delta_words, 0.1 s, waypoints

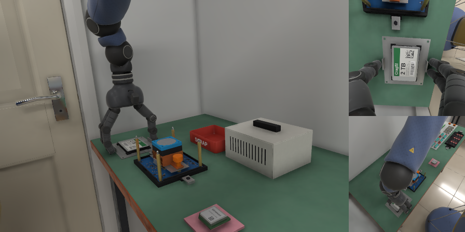R -155 254 711, 0 100 0, -87 0 -49, 120, tips 0 -77 177, 15 66 178, -15 66 178. Camera 277, -2 25 97, 100 8 0

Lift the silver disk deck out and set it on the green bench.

R up 5 cw 1 open 20t500491500i500516500m500515500
